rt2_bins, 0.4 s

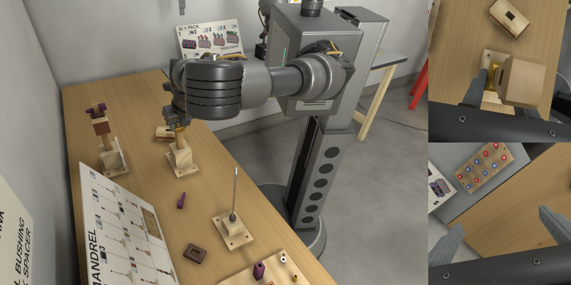R 471 -422 442, 0 0 -100, 0 100 0, 110. L 484 124 183, 19 -44 -88, -92 -40 0, 36. Base. Camera 398 895 724, -4 -78 -63, -100 5 0

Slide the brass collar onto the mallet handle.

0 128 128 128 128 128 128 0 128 127 128 127 127 128 121 128 128 128
